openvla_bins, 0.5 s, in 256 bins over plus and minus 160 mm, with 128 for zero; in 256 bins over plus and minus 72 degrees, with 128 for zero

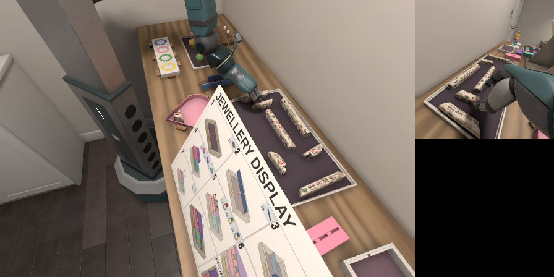R 165 -149 686, 53 33 78, 41 70 -58, 16, tips 15 25 124, 15 69 125, 6 43 74. Base. Camera 1396, -2 -60 -80

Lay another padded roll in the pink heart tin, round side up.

140 128 128 133 133 129 43 128 128 128 128 128 128 128 128 128 128 128 128
